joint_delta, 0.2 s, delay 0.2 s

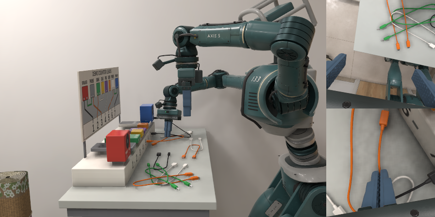R joints 97 63 -104 100 100 -70 -34, 477 -284 33, 9 24 -97, 93 -36 0, 2. L joints -15 122 35 112 125 -92 37, 362 319 244, 0 0 -100, 0 -100 0, 110. Torso joints 368. Base. Camera 334 1325 392, 10 -98 -14, -100 -9 -3

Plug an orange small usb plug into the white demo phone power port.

R502534497539480506553498 B500500500
